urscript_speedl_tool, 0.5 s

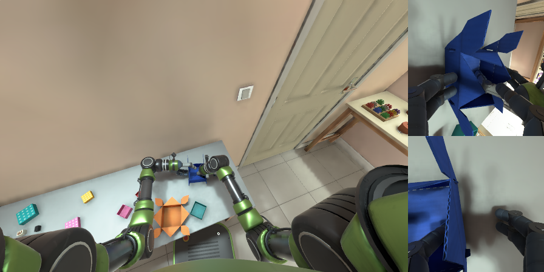R 27 879 349, 10 98 17, 99 -11 8, 60, tips 0 -39 145, 12 37 146, -12 38 147. L -85 825 350, 70 71 7, 71 -70 8, 59, tips 0 39 145, 12 -37 146, -12 -37 146. Base. Camera 903, 0 81 59, 100 0 0

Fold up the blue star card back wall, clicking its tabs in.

speedl(in_tool([0.001, -0.001, 0.000, 0.00, 0.00, 0.00]), a=5) # right
rq_move(117) # right
set_thumb([0.000, 0.000, 0.000]) # right
set_index([0.000, 0.000, 0.000]) # right
set_middle([0.000, 0.000, 0.000]) # right
speedl(in_tool([0.001, -0.036, -0.017, 0.17, 0.00, 0.00]), a=5) # left
rq_move(134) # left
set_thumb([0.000, 0.000, 0.000]) # left
set_index([0.000, -0.005, 0.000]) # left
set_middle([0.000, -0.003, 0.000]) # left
set_base([0.000, 0.000, 0.000])
